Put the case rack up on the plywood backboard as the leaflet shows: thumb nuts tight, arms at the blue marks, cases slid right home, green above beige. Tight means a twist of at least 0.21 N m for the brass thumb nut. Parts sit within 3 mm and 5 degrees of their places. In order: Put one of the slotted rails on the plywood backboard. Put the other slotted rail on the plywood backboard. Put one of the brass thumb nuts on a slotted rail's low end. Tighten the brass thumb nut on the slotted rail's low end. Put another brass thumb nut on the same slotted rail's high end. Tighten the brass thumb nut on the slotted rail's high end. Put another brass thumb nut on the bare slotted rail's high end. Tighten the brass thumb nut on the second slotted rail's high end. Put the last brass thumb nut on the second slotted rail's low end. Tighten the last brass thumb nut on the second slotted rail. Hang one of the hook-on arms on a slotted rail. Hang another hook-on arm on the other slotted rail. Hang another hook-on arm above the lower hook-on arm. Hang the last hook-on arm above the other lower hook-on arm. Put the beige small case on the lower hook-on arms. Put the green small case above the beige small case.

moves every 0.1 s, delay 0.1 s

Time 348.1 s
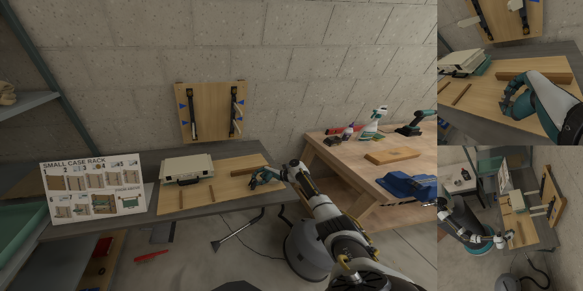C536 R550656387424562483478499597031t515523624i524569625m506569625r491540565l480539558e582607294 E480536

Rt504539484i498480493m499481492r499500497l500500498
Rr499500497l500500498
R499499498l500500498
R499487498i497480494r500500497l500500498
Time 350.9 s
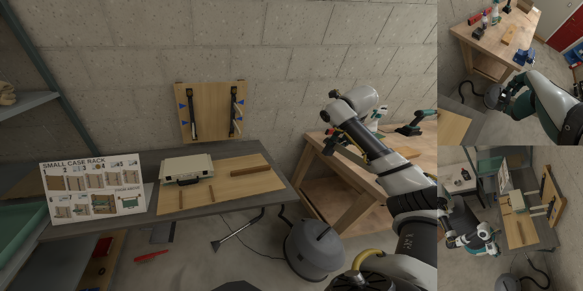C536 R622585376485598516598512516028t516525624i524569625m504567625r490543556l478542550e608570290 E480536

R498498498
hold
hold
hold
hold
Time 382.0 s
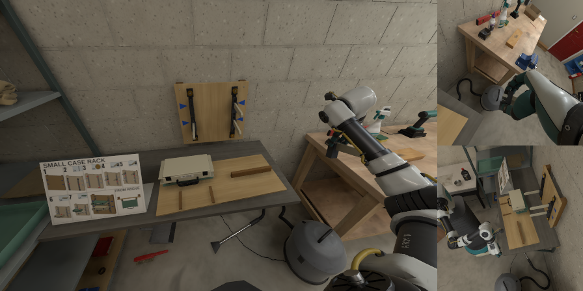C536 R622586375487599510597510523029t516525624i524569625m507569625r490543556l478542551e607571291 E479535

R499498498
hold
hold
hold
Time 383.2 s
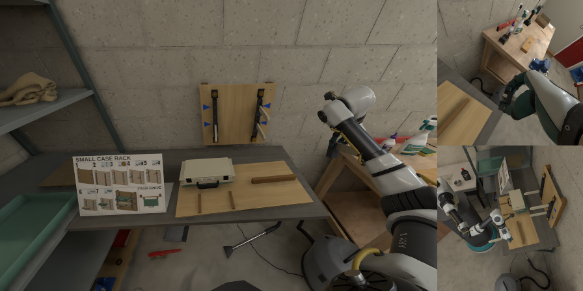C536 R621586375488599509597510523029t517525624i524569625m507569625r490543556l478542551e605573292 E479535

B547538560
B548539562
R499498498 B548539562
Rm498480490 B548538561
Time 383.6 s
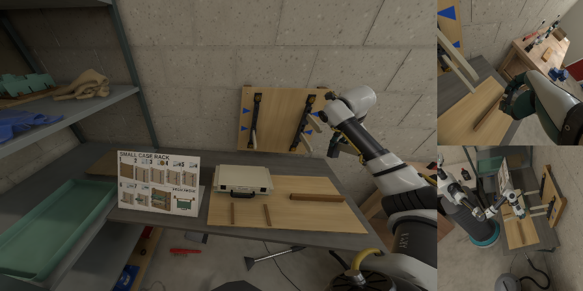C536 R622586375488599509597509523029t516525624i524569625m507569625r490543556l478542551e606572291 E479535

B546536558
B542534554
B538530549
B533526543
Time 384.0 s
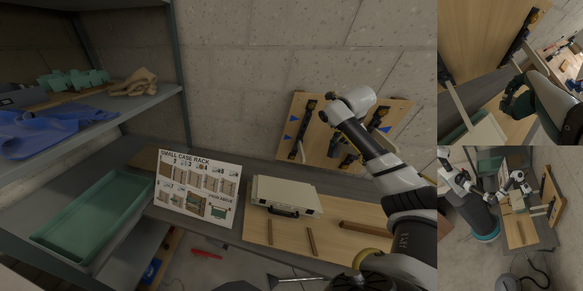C536 R622586375488599509597509523029t516525624i524569625m507569625r490543556l478542551e607572290 E479535

B527521534
B520516526
B514510517
B506504508
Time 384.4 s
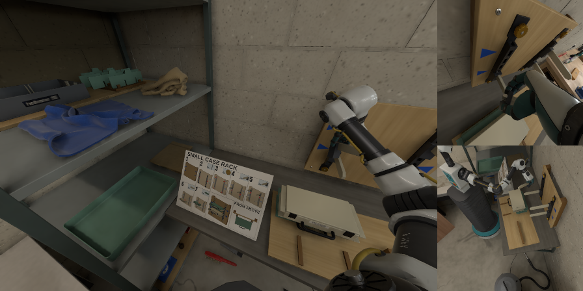C536 R623585375488599509597509523029t516525624i524569625m507569625r490543556l478542551e608571290 E479535

hold
Rt503539484
hold
hold
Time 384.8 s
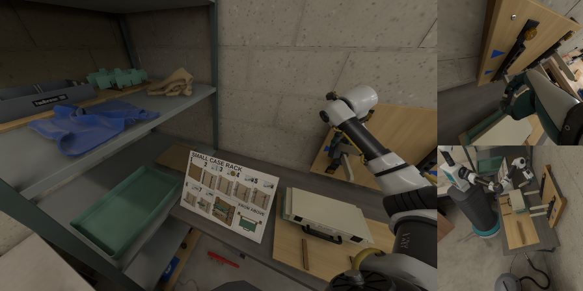C536 R623586375488599509597510523029t516525624i524569625m507569625r490543556l478542551e607572291 E479535

hold
hold
hold
hold
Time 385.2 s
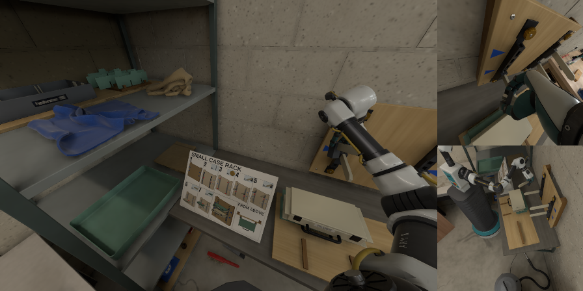C536 R622586375488599509597509523029t515525624i524569625m507569625r490543556l478542551e606572291 E479535

R500498498 E498500
E485500
E459500
E424500
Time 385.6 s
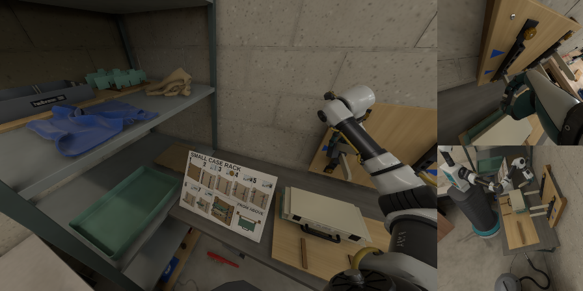C536 R620586377488599509597510524029t515525624i524569625m507569625r490543556l478542551e605573293 E479535

E392500
E369500
E359500
E364500
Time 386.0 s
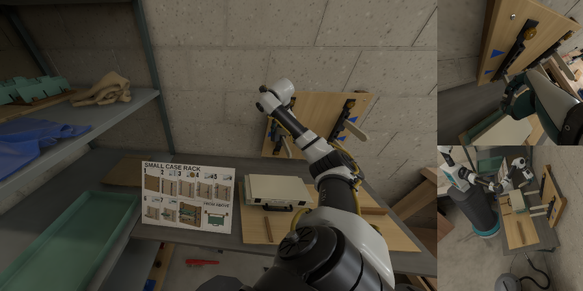C536 R555586411485599504580509559029t515525624i524569625m507569625r490543556l478542551e573573328 E456535

E383500
E414500
hold
hold
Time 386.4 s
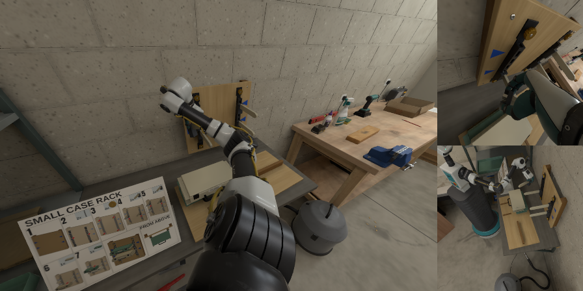C536 R455586415485599496540510591029t515525624i524569625m507569625r490543556l478542551e512573352 E426535

hold
hold
hold
hold
hold
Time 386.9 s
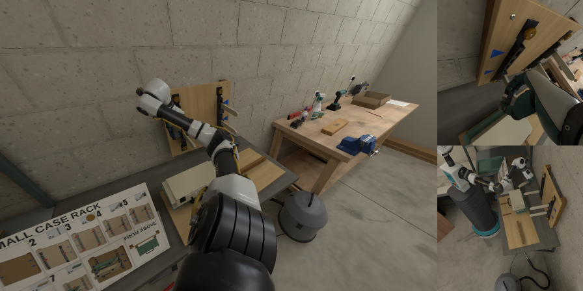C536 R441586411486599495533509594029t515525624i524569625m507569625r490543556l478542551e502573352 E422535

R502495504503505502500
R503492512506510504500
R506489520508516506500
R507488525509521507500
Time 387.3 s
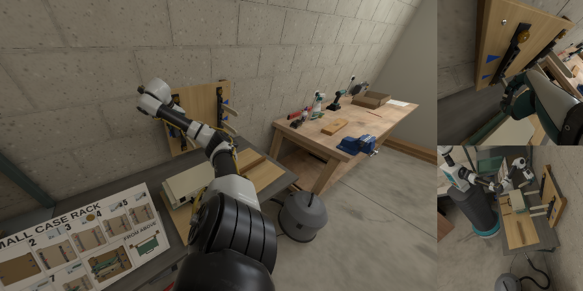C536 R441584415482598502541506591029t515525624i524569625m507569625r490543556l478542551e501574352 E422535

R509488528511525508500
R510488528511526508500
R511488527511525507500
R510488524510523506500
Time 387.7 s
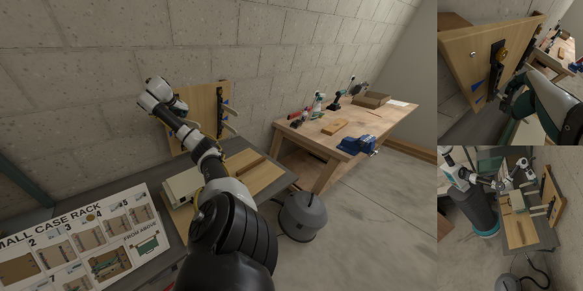C536 R445580427475594522568501573029t515525624i524569625m506569625r490543556l478542551e489579349 E422535

R508491518508518505500
R505492513506513503500
R504494507504507502500
R502496503502504501500
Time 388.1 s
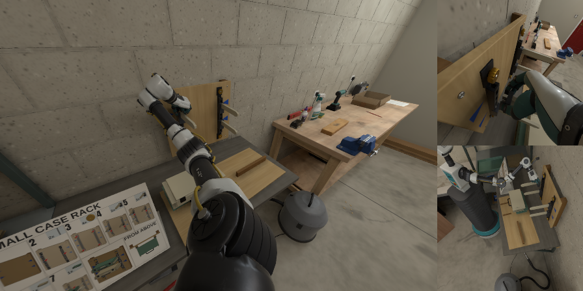C536 R447577436476590537583500556029t515525624i524569625m506569625r490543556l478542551e478577347 E422535

R503497500
hold
hold
hold
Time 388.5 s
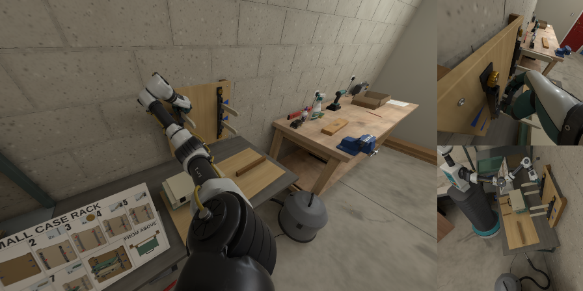C536 R448576437476589538584500554029t515525624i524569625m506569625r490543556l478542551e476576347 E422535

hold
hold
hold
R501497497
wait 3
R499499503499499499500
R496500506498498499500
R494500506498499499500
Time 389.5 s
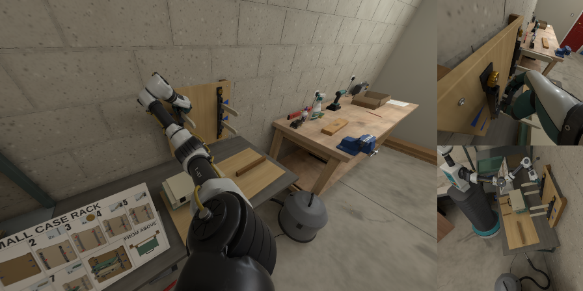C536 R447576437476589538584500554029t515525624i524569625m506569625r490543556l478542551e475576347 E422535

R495498504499500499500
R497498503
R499497503
hold
